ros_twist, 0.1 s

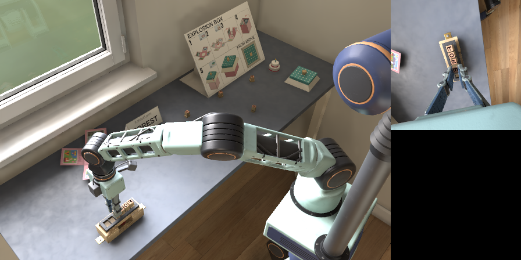R 511 372 100, 0 0 -100, -99 11 0, 15. Base. Camera -90 722 1108, 44 -55 -71, -78 -62 0

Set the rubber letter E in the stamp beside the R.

twist: {linear: {x: -0.001, y: 0.001, z: -0.035}, angular: {x: 0.00, y: 0.00, z: 0.00}}
gripper: {position: 0.000}
cmd_vel: {linear: {x: 0.000, y: 0.000}, angular: {z: 0.00}}
